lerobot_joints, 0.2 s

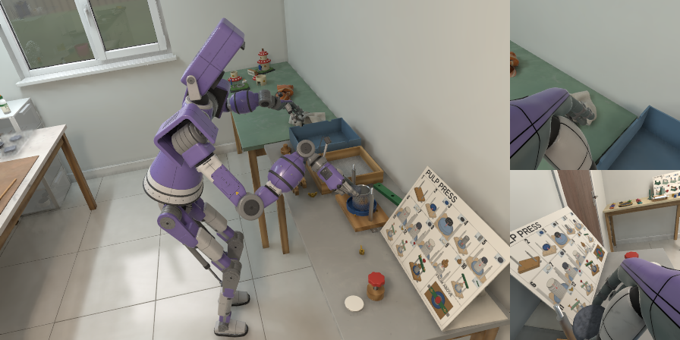R joints 54 17 -29 103 -21 -97 117, 612 -210 173, 70 8 -71, 12 -99 0, 33, tips 15 12 125, 15 75 125, 6 45 63, -10 42 56. L joints -5 56 27 111 28 -53 96, 455 520 142, 60 -22 -77, -34 -94 0, 96, tips 15 12 123, 21 -106 124, 4 -106 125, -13 -107 122. Torso joints 458. Base. Camera 396 -1320 998, -10 84 -54, 99 4 -12
{"right_j1.pos": 54.1, "right_j2.pos": 17.0, "right_j3.pos": -29.5, "right_j4.pos": 102.8, "right_j5.pos": -21.0, "right_j6.pos": -97.3, "right_j7.pos": 116.9, "right_grip.pos": 34, "right_thumb_x.pos": 15.1, "right_thumb_y.pos": 12.5, "right_thumb_z.pos": 124.7, "right_index_x.pos": 15.3, "right_index_y.pos": 75.4, "right_index_z.pos": 125.4, "right_middle_x.pos": 6.2, "right_middle_y.pos": 44.5, "right_middle_z.pos": 62.5, "right_ring_x.pos": -9.9, "right_ring_y.pos": 42.3, "right_ring_z.pos": 56.1, "left_j1.pos": -4.9, "left_j2.pos": 55.7, "left_j3.pos": 27.4, "left_j4.pos": 110.7, "left_j5.pos": 28.4, "left_j6.pos": -53.1, "left_j7.pos": 96.1, "left_grip.pos": 100, "left_thumb_x.pos": 15.1, "left_thumb_y.pos": 12.0, "left_thumb_z.pos": 123.1, "left_index_x.pos": 21.1, "left_index_y.pos": -105.7, "left_index_z.pos": 124.2, "left_middle_x.pos": 4.0, "left_middle_y.pos": -106.2, "left_middle_z.pos": 125.3, "left_ring_x.pos": -12.5, "left_ring_y.pos": -106.9, "left_ring_z.pos": 121.6, "t1.pos": 457.5, "forward.pos": 0.0, "left.pos": 0.0, "turn_left.pos": 0.0}

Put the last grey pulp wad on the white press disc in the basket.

{"right_j1.pos": 57.6, "right_j2.pos": 11.7, "right_j3.pos": -33.8, "right_j4.pos": 93.1, "right_j5.pos": -22.4, "right_j6.pos": -92.2, "right_j7.pos": 120.2, "right_grip.pos": 18, "right_thumb_x.pos": 16.1, "right_thumb_y.pos": 25.1, "right_thumb_z.pos": 123.6, "right_index_x.pos": 16.5, "right_index_y.pos": 63.2, "right_index_z.pos": 123.5, "right_middle_x.pos": 6.2, "right_middle_y.pos": 44.5, "right_middle_z.pos": 62.4, "right_ring_x.pos": -9.9, "right_ring_y.pos": 42.4, "right_ring_z.pos": 56.0, "left_j1.pos": -4.9, "left_j2.pos": 55.7, "left_j3.pos": 27.4, "left_j4.pos": 110.7, "left_j5.pos": 28.4, "left_j6.pos": -52.9, "left_j7.pos": 96.0, "left_grip.pos": 100, "left_thumb_x.pos": 15.0, "left_thumb_y.pos": 12.0, "left_thumb_z.pos": 123.1, "left_index_x.pos": 21.1, "left_index_y.pos": -105.6, "left_index_z.pos": 124.2, "left_middle_x.pos": 3.9, "left_middle_y.pos": -106.2, "left_middle_z.pos": 125.3, "left_ring_x.pos": -12.6, "left_ring_y.pos": -106.9, "left_ring_z.pos": 121.5, "t1.pos": 457.6, "forward.pos": 0.0, "left.pos": 0.0, "turn_left.pos": 0.0}
